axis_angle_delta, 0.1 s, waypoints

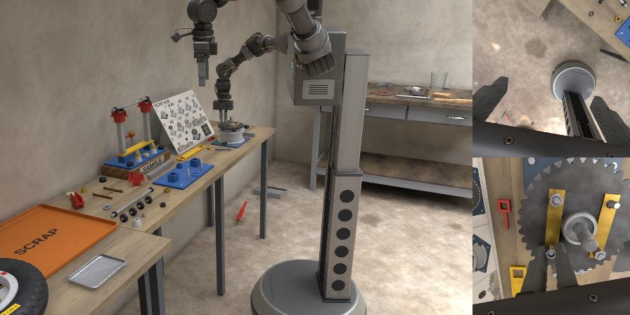R 439 -595 124, 0 6 -100, -99 11 1, 12. L 448 374 541, 0 0 -100, 0 -100 0, 110. Base. Camera 312 1747 785, 2 -94 -35, -100 -2 0

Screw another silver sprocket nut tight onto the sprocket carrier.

right position: 0.1 0.0 0.0; rotation: -0.98 -0.17 -0.06 0.8; gripper: 2.2
left position: 0.1 -0.1 0.0
base: 0.0 0.0 0.0
